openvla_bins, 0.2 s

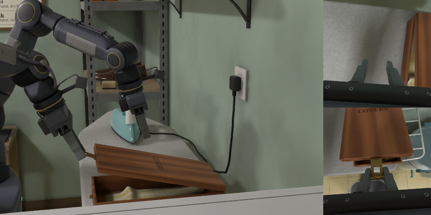R -192 105 1081, 45 85 29, 19 22 -96, 26. L -48 68 1298, 26 93 26, 20 22 -96, 40. Base. Camera 1371, -1 -97 -23

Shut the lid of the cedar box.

121 158 134 125 126 138 53 132 133 107 128 128 128 92 128 128 128
